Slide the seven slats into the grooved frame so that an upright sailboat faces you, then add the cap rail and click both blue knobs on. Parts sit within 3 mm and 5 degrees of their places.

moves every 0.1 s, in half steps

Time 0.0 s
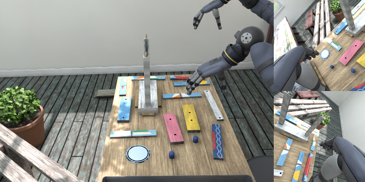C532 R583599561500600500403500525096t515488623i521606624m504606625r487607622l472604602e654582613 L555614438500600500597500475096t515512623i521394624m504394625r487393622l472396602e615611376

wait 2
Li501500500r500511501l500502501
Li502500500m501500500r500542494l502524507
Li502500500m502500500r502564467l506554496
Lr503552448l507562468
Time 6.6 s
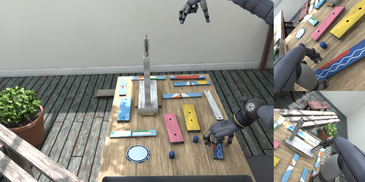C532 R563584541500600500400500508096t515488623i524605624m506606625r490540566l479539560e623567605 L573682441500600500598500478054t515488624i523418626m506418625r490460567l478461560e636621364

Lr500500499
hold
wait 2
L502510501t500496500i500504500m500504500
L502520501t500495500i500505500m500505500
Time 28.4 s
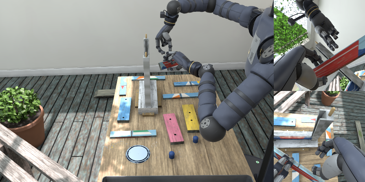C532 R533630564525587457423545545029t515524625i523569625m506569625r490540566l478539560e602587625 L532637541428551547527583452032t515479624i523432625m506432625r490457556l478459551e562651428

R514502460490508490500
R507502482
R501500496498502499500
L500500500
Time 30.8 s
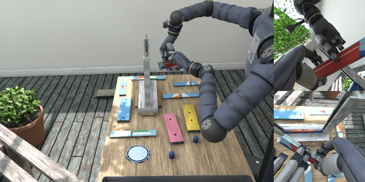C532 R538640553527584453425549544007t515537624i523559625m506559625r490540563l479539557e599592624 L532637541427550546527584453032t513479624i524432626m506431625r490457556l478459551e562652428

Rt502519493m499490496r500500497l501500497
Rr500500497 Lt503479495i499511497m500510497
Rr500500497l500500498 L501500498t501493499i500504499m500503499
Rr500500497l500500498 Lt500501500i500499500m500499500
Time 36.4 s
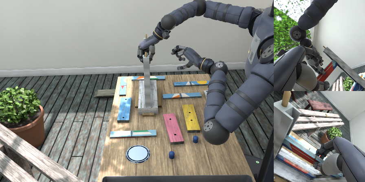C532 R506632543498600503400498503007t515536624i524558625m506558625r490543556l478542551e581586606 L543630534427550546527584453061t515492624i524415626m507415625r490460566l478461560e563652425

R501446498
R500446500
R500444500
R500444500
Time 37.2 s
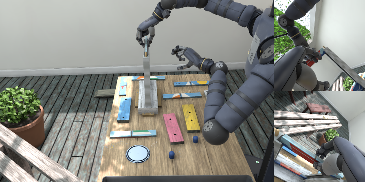C532 R505609543498600503400498503007t515536624i524558625m506558625r490543556l478542551e582574604 L543630534427550546527584453061t515492624i524415626m507415625r490460566l478461560e563652425

R500444500
R500446500 L500500500
R501446498
R501446498
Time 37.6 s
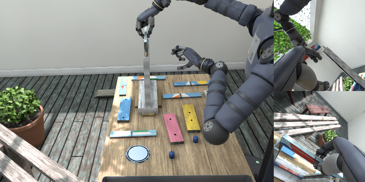C532 R505597543498600503400498503007t515536624i524558625m506558625r490543556l478542551e582570602 L542630534427550546527584453061t515492624i524415626m507415625r490460566l478461560e563652425

R500448500
R500458500
R502470501
R500484500e502484494
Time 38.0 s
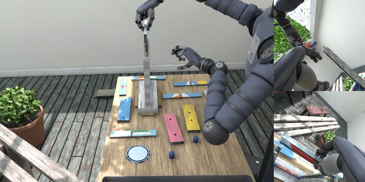C532 R506590543498600503400498503007t515536624i524558625m506558625r490543556l478542551e582566600 L542630534427550546527584453061t515492624i524415626m507415625r490460566l478461560e563652425

R500494500
hold
hold
R499518502
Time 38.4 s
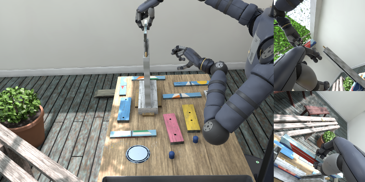C532 R506589543498600503400498503007t515536624i524558625m506558625r490543556l478542551e583564600 L542630534427550546527584453061t515492624i524415626m507415625r490460566l478461560e563652425

R499536502498500499500
R499546502
R500542503498498499500
R502526501
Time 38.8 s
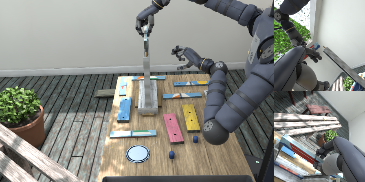C532 R505598544499600502400499502007t515536624i524558625m506558625r490543556l478542551e582569602 L542630534427550546527584453061t515492624i524415626m507415625r490460566l478461560e563652425

R500508500
hold
hold
R501508498501500498500
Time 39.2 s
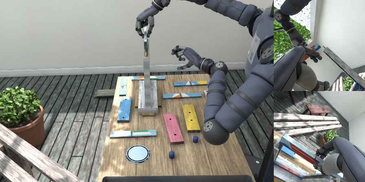C532 R505599543499600502400499502007t515536624i524558625m506558625r490543556l478542551e582570602 L542630534427550546527584453061t515492624i524415626m507415625r490460566l478461560e563652425

R501516498503500500500
R501524498503500500500
R501526498
R502526501
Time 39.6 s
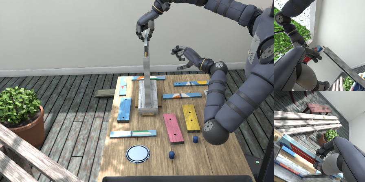C532 R505604543499600503400499502007t515536624i524558625m506558625r490543556l478542551e582571602 L542630534427550546527584453061t515492624i524415626m507415625r490460566l478461560e563652425

R502526501
R500520500
R500514500
hold
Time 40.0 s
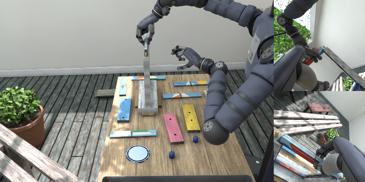C532 R505608543499600503400499502007t515536624i524558625m506558625r490543556l478542551e582574603 L542630534427550546527584453061t515492624i524415626m507415625r490460566l478461560e563652425

hold
R500500500
hold
R500502500
R501514498
R501532498e499506502
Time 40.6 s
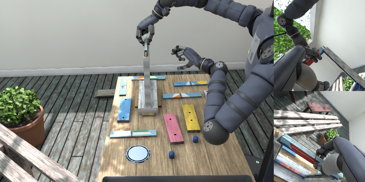C532 R505609543499600503400499502007t515536624i524558625m506558625r490543556l478542551e582575603 L542630534427550546527584453061t515492624i524415626m507415625r490460566l478461560e563652425

R500560500
R499584502
R502600501
R502602501
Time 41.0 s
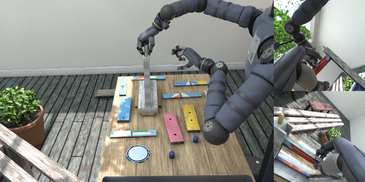C532 R505626543499600503400499502007t515536624i524558625m506558625r490543556l478542551e581582605 L542630534427550546527584453061t515492624i524415626m507415625r490460566l478461560e563652425

R500602500e498548506
R500602500e497544503
R501602498e497550500
R501600498e497548497
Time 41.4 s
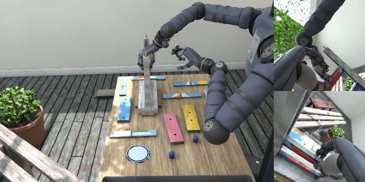C532 R506647543499600503400499502007t515536624i524558625m506558625r490543556l478542551e580592606 L543629534427550546527584453062t515492624i524415626m507415625r490460566l478461560e563652425

R500586500
R500548500
R500516500
hold
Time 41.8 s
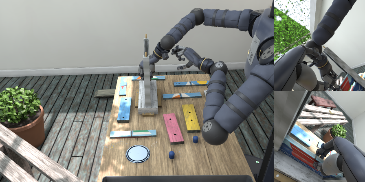C532 R505659543499600503400499502007t515536624i524558625m506558625r490543556l478542551e580598605 L542630534427550546527584453062t515492624i524415626m507415625r490460566l478461560e563653426

hold
hold
R500490500
R502476501
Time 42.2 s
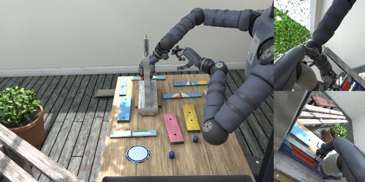C532 R505659543499600503400499502007t515536624i524558625m506558625r490543556l478542551e580598605 L542630534427550546527584453062t515492624i524415626m507415625r490460566l478461560e563653426

R503460500
R501450498
R500446500
R500444500
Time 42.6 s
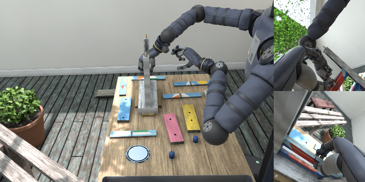C532 R506649543499600503400499502007t515536624i524558625m506558625r490543556l478542551e580594606 L542630534427550546527584453062t515492624i524415626m507415625r490460566l478461560e563653426

R500444500e502468501
R500444500e500466497
R500444500e501468498
R501446498
